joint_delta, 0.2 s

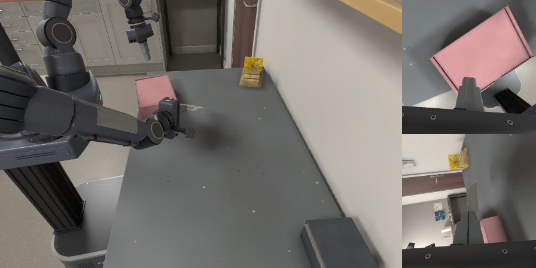R joints 60 48 39 115 59 32 -61, 480 -170 155, 50 81 -31, -16 -26 -95, 0. L joints 38 19 47 123 -36 44 -1, 379 184 188, 11 -18 -98, -55 -83 8, 0. Torso joints 576. Base. Camera 431 -831 629, 12 74 -66, 98 -18 -3

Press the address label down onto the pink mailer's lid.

R423525491516465488513499 L500500500500500500500501 B500500500
